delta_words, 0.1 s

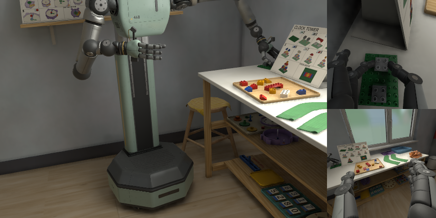R -29 233 1432, 99 7 -12, -12 2 -99, 126, tips 0 -75 145, 23 74 147, 0 74 147, -23 74 147. L 657 455 2023, 32 76 -56, -89 3 -46, 24, tips 0 22 144, 23 -78 145, 0 -20 145, -23 -81 144. Base. Camera 1253, -2 34 94, 100 7 0

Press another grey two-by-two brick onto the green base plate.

R tipaway 0 L right 3 down 3 away 1 tipaway 1 tipright 1 close 15t500469485i500500500m500544472r500500500 B500500500
